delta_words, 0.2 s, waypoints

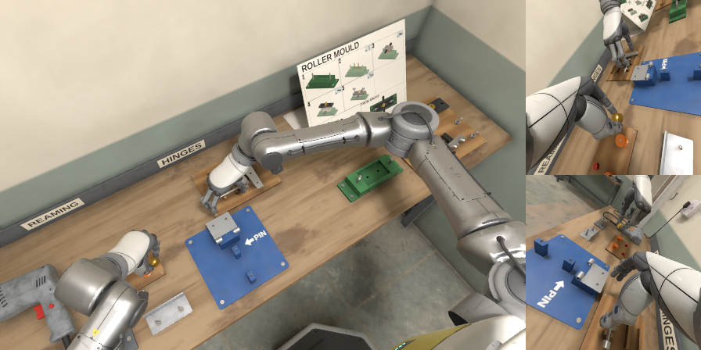R -80 832 408, 0 100 -2, -85 -1 -53, 81, tips 11 3 134, 26 99 135, 7 100 135, -11 44 71. L -250 798 227, 0 100 0, -22 0 -97, 7, tips 16 -35 135, 16 -68 136, 7 -48 73, -11 -45 64. Camera 935, 1 86 50, 100 -2 0

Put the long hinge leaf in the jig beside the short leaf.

R right 10 down 1 away 50 tipaway 0 open 1t500499500i500500500m500499500r500500499 L left 1 close 7t501494499i500505499m500500500r500500500
